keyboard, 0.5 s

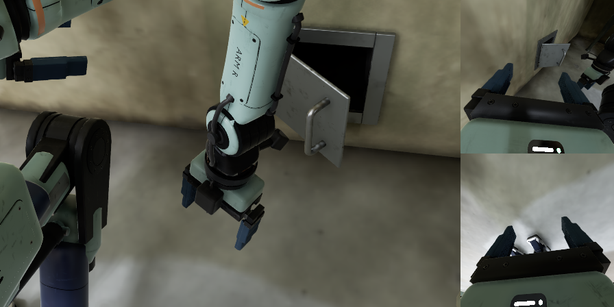R -75 746 444, -22 98 0, 76 17 -63, 94. L -271 547 628, 87 33 35, 36 5 -93, 94. Camera 924, -6 80 60, 100 7 0

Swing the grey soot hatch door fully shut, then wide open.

R> d43 r14 w67 k1 e15 l18
